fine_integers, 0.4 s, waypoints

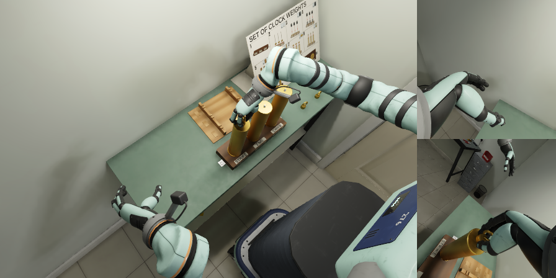R 480 3 246, 0 -1 -100, 18 98 -1, 10, tips 11 27 104, 22 48 105, 5 50 105. L 469 351 322, 63 -44 -64, -58 -82 0, 66, tips 13 0 105, 20 -79 106, 5 -79 105. Base. Camera 265 337 866, 34 -31 -89, -65 -76 2
47975,338,24597,2840,31271,-165,1000,1142,2660,10390,2160,4816,10548,469,5024,10493,46853,35102,32156,25107,-7994,11780,6640,1252,3,10487,1993,-7890,10566,528,-7904,10525,0,0,0

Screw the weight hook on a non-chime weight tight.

47896,346,24627,15122,27523,-71,0,1545,4847,9510,1760,3612,10063,420,3836,9906,46847,35081,32156,25122,-7998,11782,6619,1236,-10,10489,1994,-7872,10568,525,-7889,10525,-7,-15,-2
